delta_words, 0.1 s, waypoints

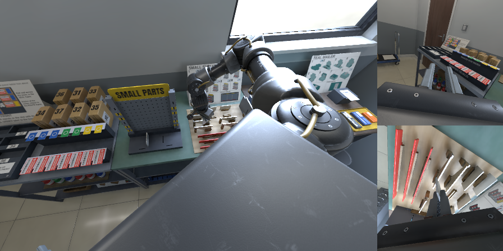R 105 648 490, 25 96 14, -73 9 67, 3. L -502 599 -112, -84 0 54, 54 0 84, 26. Base. Head -41 56. Camera 794, 0 83 56, 100 0 0

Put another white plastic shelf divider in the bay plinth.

R left 69 down 3 near 51 ccw 14 tipleft 2 close 3 L right 0 tipaway 0 B499500500 E501500
